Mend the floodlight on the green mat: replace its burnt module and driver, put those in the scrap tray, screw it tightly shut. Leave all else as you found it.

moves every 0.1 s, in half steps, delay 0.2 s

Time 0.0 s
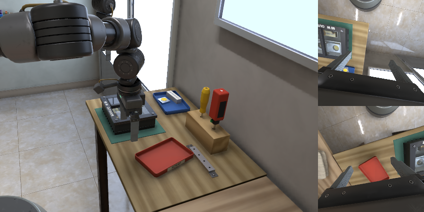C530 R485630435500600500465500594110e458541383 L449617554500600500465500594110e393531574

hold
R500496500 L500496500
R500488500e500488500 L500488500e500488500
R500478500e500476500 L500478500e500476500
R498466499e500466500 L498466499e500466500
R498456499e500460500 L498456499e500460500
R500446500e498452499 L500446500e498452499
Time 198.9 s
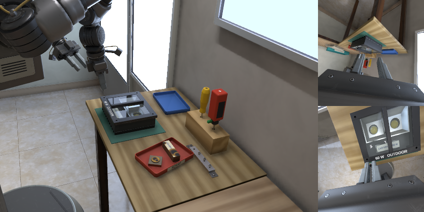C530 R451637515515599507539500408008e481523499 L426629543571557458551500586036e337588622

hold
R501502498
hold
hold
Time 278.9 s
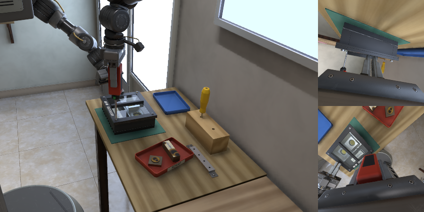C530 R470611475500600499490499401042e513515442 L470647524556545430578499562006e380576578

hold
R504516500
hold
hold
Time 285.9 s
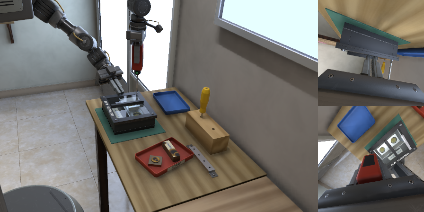C530 R486612531501600500489500401042e503513482 L470647524556545430578499562006e380575578

hold
hold
R503516499
hold
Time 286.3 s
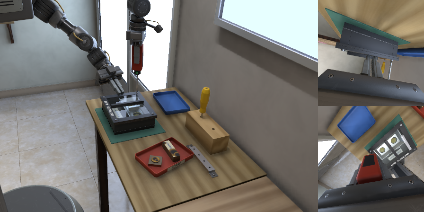C530 R486612531501600500490500400042e503513482 L470647524556545430578499562006e380575578

hold
hold
hold
hold
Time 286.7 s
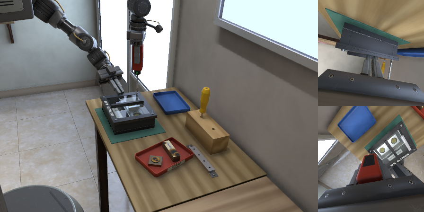C530 R486612531501600499491500400042e503513482 L470647524556545430578499562006e380575578

hold
hold
hold
R502500501499488502500 L497500505
R503482502499478502500e500476500 L496476507504500505540
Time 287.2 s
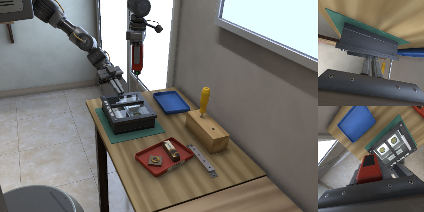C530 R486612531501600500490500400042e503513481 L470647524556545430578499562006e380575578

R503464502499482502500e502464497 L490442517503500504540
R502454497500494500500e502462492 L479414525502500501540
R516468475500510500500 L470402533500500500540
R538486453500522500500 L467396534500502500540
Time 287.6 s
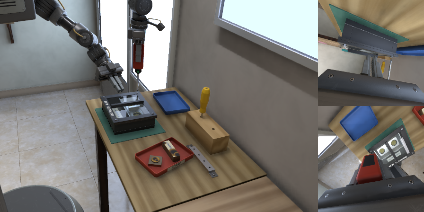C530 R487608531500600500501500400042e503508481 L469640526555547431578500562019e376571589

R561498433500532500500 L471400534500502500529
R574502422500536500500 L479412529
R576502419500538500500 L483432522
R573500419501538498500e522500412 L487452515
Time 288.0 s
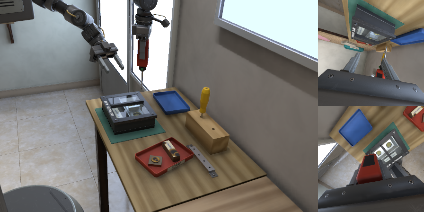C530 R497605519500600500481500402042e508507467 L462618534555547431578500562069e368561602

R569500422501538498500e517498418 L491476508
R574500422500538500500e513498420
R576500421500538500500e508500424 L499500502
R579502421498538499500
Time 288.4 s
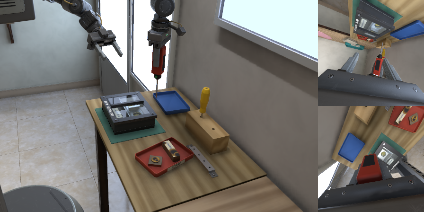C530 R512605503500600500455500411042e512507449 L460611536555547431578500562069e366557606

R578500422499536497500
R577498424501536498500
R576498426501538498500
R578500427500538500500
